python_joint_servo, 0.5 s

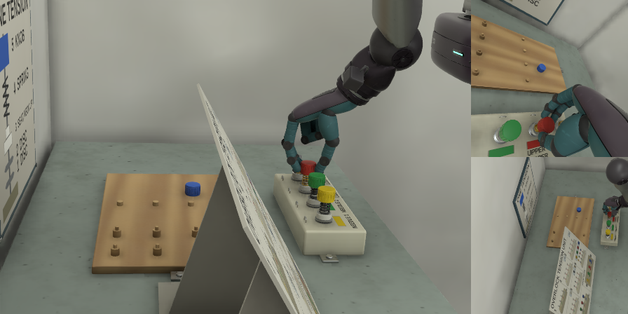R joints -38 62 -20 142 22 -43 42, 342 0 75, 0 -1 -100, 87 -49 1, 19, tips 15 29 124, 25 63 125, 6 62 125, -10 43 56, -22 42 51. Torso joints 842. Base. Camera 511 1062 423, -4 -95 -30, -100 3 5
arm.servo_j([-0.666, 1.074, -0.347, 2.471, 0.381, -0.751, 0.726])
arm.gripper.move(0.019)
arm.move_thumb(0.015, 0.029, 0.124)
arm.move_index(0.025, 0.063, 0.125)
arm.move_middle(0.006, 0.062, 0.125)
arm.move_ring(-0.010, 0.043, 0.056)
arm.move_little(-0.022, 0.042, 0.051)
torso.move(0.842)
base.move(0.000, 0.000, 0.000)

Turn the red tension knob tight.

arm.servo_j([-0.444, 1.237, -0.677, 2.421, -0.711, -1.330, 0.378])
arm.gripper.move(0.024)
arm.move_thumb(0.014, 0.027, 0.124)
arm.move_index(0.024, 0.065, 0.125)
arm.move_middle(0.006, 0.066, 0.125)
arm.move_ring(-0.010, 0.044, 0.056)
arm.move_little(-0.021, 0.041, 0.052)
